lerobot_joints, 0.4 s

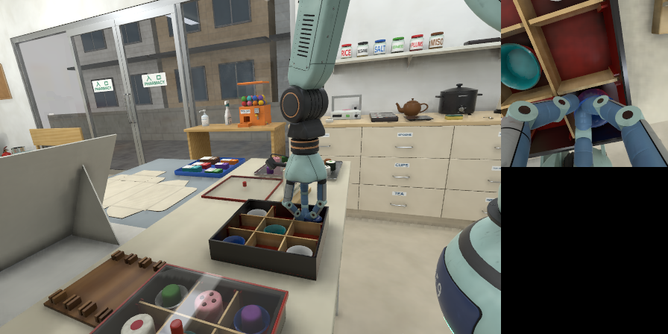R joints 24 26 132 10 17 101, 309 -150 41, -1 0 -100, -71 -71 0, 2, tips 0 -15 146, 6 2 147, -5 1 146. Torso joints 290. Base. Camera 206 392 320, 38 -88 -27, -92 -38 -7
{"j1.pos": 24.4, "j2.pos": 25.8, "j3.pos": 131.5, "j4.pos": 9.8, "j5.pos": 17.1, "j6.pos": 101.5, "grip.pos": 1, "thumb_x.pos": 0.0, "thumb_y.pos": -15.2, "thumb_z.pos": 145.6, "index_x.pos": 5.7, "index_y.pos": 1.6, "index_z.pos": 146.6, "middle_x.pos": -5.2, "middle_y.pos": 1.4, "middle_z.pos": 146.2, "t1.pos": 289.8, "forward.pos": 0.0, "left.pos": 0.0, "turn_left.pos": 0.0}

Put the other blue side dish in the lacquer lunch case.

{"j1.pos": 24.4, "j2.pos": 27.1, "j3.pos": 131.5, "j4.pos": 10.6, "j5.pos": 15.7, "j6.pos": 100.6, "grip.pos": 0, "thumb_x.pos": 0.0, "thumb_y.pos": -9.9, "thumb_z.pos": 143.3, "index_x.pos": -5.4, "index_y.pos": -2.6, "index_z.pos": 140.5, "middle_x.pos": 4.9, "middle_y.pos": -2.8, "middle_z.pos": 140.2, "t1.pos": 289.8, "forward.pos": -0.1, "left.pos": -0.1, "turn_left.pos": 0.0}
